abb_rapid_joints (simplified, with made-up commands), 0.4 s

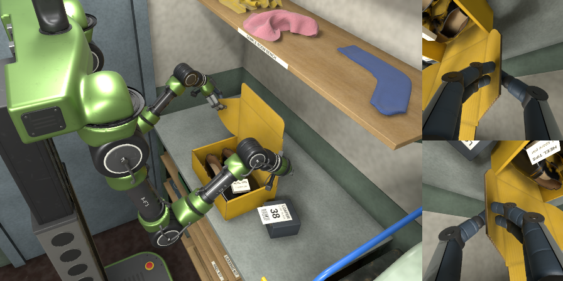R joints 1 6 123 -10 -76 -120, 605 -192 1126, 49 40 -78, -65 76 -2, 0, tips 0 -8 144, 12 5 145, -12 9 146. L joints 6 6 123 -6 -75 -123, 604 227 1126, 49 -39 -78, 64 77 2, 0, tips 0 9 144, 12 -4 145, -12 -9 145. Torso joints 737. Base. Camera 17 -794 1975, 35 66 -67, 90 -45 2
T_ROB_R: MoveAbsJ [1.0,6.4,123.2,-10.1,-76.2,-119.7], v10, fine, tool0;
T_ROB_R: g_MoveTo 0.0;
T_ROB_R: Set_thumb [0.0,-7.8,144.5];
T_ROB_R: Set_index [11.5,4.9,144.9];
T_ROB_R: Set_middle [-11.5,9.1,145.8];
T_ROB_L: MoveAbsJ [6.2,6.4,123.0,-6.2,-75.3,-123.4], v10, fine, tool0;
T_ROB_L: g_MoveTo 0.0;
T_ROB_L: Set_thumb [0.0,8.9,144.1];
T_ROB_L: Set_index [11.5,-3.7,144.6];
T_ROB_L: Set_middle [-11.5,-8.7,145.1];
Set_torso [737.2];
Set_base [0.0,0.0,0.0];

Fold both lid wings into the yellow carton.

T_ROB_R: MoveAbsJ [-11.9,5.1,125.4,-34.1,-86.9,-97.0], v300, fine, tool0;
T_ROB_R: Set_thumb [0.0,12.1,134.4];
T_ROB_R: Set_index [11.5,-7.9,138.0];
T_ROB_R: Set_middle [-11.5,-4.1,139.0];
T_ROB_L: MoveAbsJ [-6.3,4.2,126.6,-30.2,-85.2,-100.5], v300, fine, tool0;
T_ROB_L: g_MoveTo 0.1;
T_ROB_L: Set_thumb [0.0,-9.2,135.1];
T_ROB_L: Set_index [11.5,7.5,139.2];
T_ROB_L: Set_middle [-11.5,3.0,140.0];
Set_base [0.2,0.0,0.0];
